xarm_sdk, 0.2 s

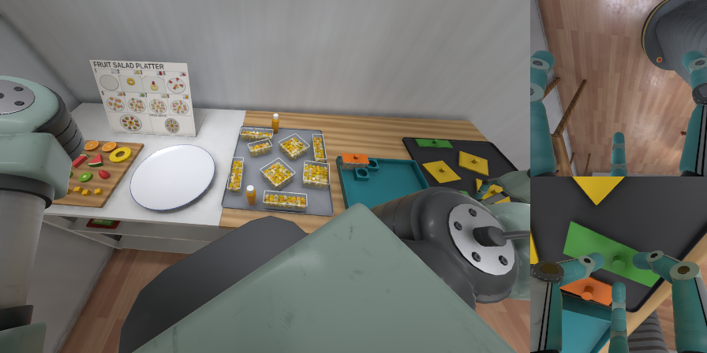R -63 -801 52, 1 0 -100, -75 66 -1, 38, tips 0 -27 146, 23 13 146, -23 13 146. L 300 378 274, 0 0 -100, 0 -100 0, 142, tips 0 82 147, 71 -41 147, -71 -41 147. Base. Head -31 54. Camera 85 -41 584, 50 -30 -81, -52 -85 0
right.set_servo_cartesian([-63.1, -801.5, 51.6, -179.7, 0.2, -131.6])
right.set_gripper_position(225)
right.move_thumb(0.0, -27.3, 146.2)
right.move_index(23.1, 13.0, 146.1)
right.move_middle(-23.1, 13.5, 146.1)
left.set_servo_cartesian([299.6, 378.4, 273.7, -180.0, 0.1, 0.0])
left.set_gripper_position(850)
left.move_thumb(0.0, 82.0, 146.6)
left.move_index(71.1, -41.1, 146.5)
left.move_middle(-71.1, -41.1, 146.5)
base.move(0.0, 0.0, 0.0)
head.move(-31.3, 54.3)

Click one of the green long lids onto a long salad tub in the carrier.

right.set_servo_cartesian([-62.4, -799.0, 45.1, -179.7, 0.1, -131.7])
right.set_gripper_position(198)
right.move_thumb(0.0, -24.3, 146.2)
right.move_index(20.1, 12.0, 146.1)
right.move_middle(-20.1, 11.5, 146.1)
left.set_servo_cartesian([299.5, 378.3, 273.8, -180.0, 0.2, 0.0])
base.move(-0.1, 0.0, 0.0)
